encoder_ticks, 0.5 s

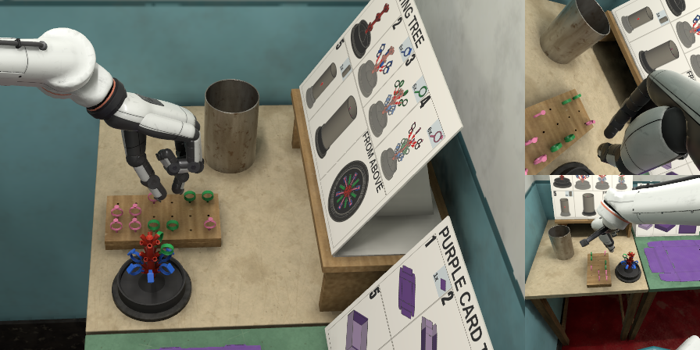R joints -7 2 114 -49 41 22, 626 -13 147, -2 -30 -95, 100 -8 0, 0, tips 21 50 177, 23 82 178, 9 62 105, -14 58 94, -30 55 84. Torso joints 455. Base. Camera 134 -906 1157, 44 57 -69, 83 -56 6
1968,2075,3340,1488,2509,2297,0,21,50,177,23,82,178,9,62,105,-14,58,94,-30,55,84,455,0,0,2048

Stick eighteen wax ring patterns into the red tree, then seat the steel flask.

2047,2046,3373,1920,2379,1755,0,22,51,177,23,82,178,9,62,105,-14,58,94,-30,55,84,455,0,0,2048
